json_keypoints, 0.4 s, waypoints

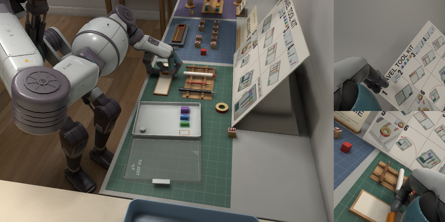R 470 138 5, 9 5 -99, 90 43 10, 17, tips 24 32 133, 25 85 135, 9 54 92. L 569 408 368, 0 0 -100, -100 0 0, 119, tips 21 14 152, 30 -130 154, 6 -130 154. Camera 1068 -567 643, -48 57 -66, 78 62 -3
{"right": {"points": [460.0, 131.5, 124.7, 453.5, 129.7, 3.4, 487.0, 145.9, 7.1], "thumb": [23.9, 32.0, 133.3], "index": [25.3, 85.4, 134.7], "middle": [8.7, 54.2, 91.7]}, "left": {"points": [569.5, 407.7, 488.0, 499.9, 407.6, 368.0, 638.9, 407.6, 367.9], "thumb": [21.4, 13.5, 151.9], "index": [29.9, -129.6, 153.6], "middle": [5.8, -130.1, 154.5]}}

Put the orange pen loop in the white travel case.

{"right": {"points": [448.3, 125.8, 120.9, 449.5, 127.0, -0.5, 482.8, 143.1, 5.8], "thumb": [23.9, 30.5, 133.4], "index": [25.3, 84.7, 135.7], "middle": [8.7, 54.2, 92.7]}, "left": {"points": [569.6, 407.6, 487.9, 500.1, 407.5, 367.9, 639.1, 407.5, 367.9]}}
